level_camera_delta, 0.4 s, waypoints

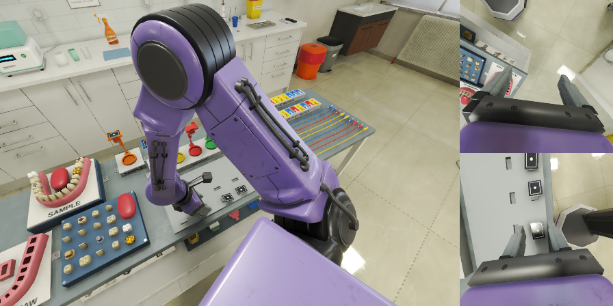R -91 597 301, 33 91 23, 57 0 -82, 46. L -533 307 -235, 0 100 0, -61 0 -80, 94. Base. Head -53 48. Camera 650, 0 75 66, 100 0 0

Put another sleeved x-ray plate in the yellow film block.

R499530500 L500500500 B500500500
